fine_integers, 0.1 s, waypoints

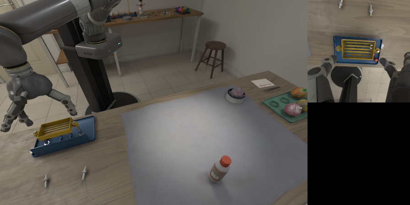R 270 -593 885, 3 -8 -100, -77 -64 3, 127, tips 0 -76 176, 30 124 157, 0 74 178, -30 125 157. Base. Camera 770 -785 1273, -27 68 -68, 94 35 -3
27032,-59259,88511,27873,-13131,1007,12739,0,-7645,17627,3034,12448,15687,0,7424,17818,-3034,12451,15699,0,0,0

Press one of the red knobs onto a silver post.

27015,-59264,88368,27806,-13170,1199,12747,0,-7655,17626,3034,12436,15737,0,7386,17810,-3034,12416,15785,-30,0,3
